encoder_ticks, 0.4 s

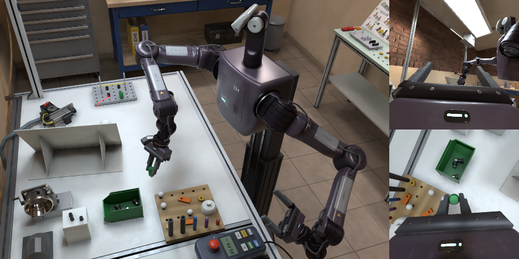R joints 99 24 -111 111 -61 -21 -23, 484 -19 161, 41 13 -90, 29 -96 -1, 24. L joints 121 140 -132 96 -41 101 -147, 251 444 318, 45 -69 57, -84 -55 0, 110. Torso joints 858. Base. Camera 858 959 1282, -38 -65 -65, -88 48 3
3177,2317,785,3306,1355,1803,1786,24,3421,3644,541,3141,1585,3197,380,110,858,0,0,2048

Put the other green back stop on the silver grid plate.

3252,2545,792,3447,1267,1816,1889,16,3422,3644,541,3140,1584,3198,381,110,858,0,0,2048
